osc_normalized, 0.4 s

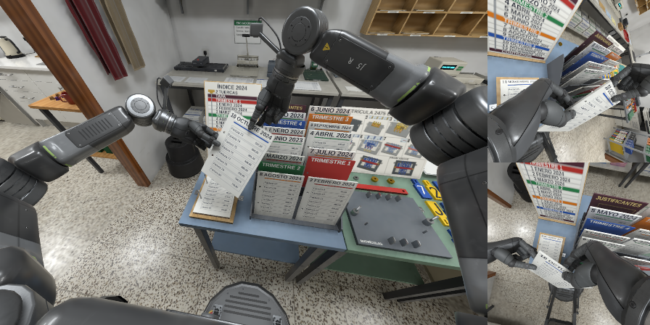R 462 44 354, -51 48 -71, 75 -15 -64, 0, tips 15 40 124, 24 55 125, 6 54 125, -10 43 56, -22 42 51. L 447 144 293, -44 -87 -21, -78 25 58, 0, tips 15 -38 124, 23 -52 125, 6 -52 125, -10 -41 58, -22 -41 53. Base. Head 8 45. Camera 74 13 600, 70 10 -71, 14 -99 0

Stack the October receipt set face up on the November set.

[0.009, -0.010, 0.012, 0.000, 0.000, 0.000, 0.88, -0.001, -0.059, 0.016, 0.005, 0.045, 0.008, -0.003, 0.040, 0.009, 0.000, 0.000, 0.000, 0.000, 0.000, 0.000, -0.037, 0.034, -0.047, 0.000, 0.000, 0.000, 1.00, 0.000, 0.000, 0.000, 0.000, 0.000, 0.000, 0.000, 0.000, 0.000, 0.000, 0.000, 0.000, -0.002, -0.005, -0.011, 0.000, 0.000, 0.000, 0.000, 0.000]
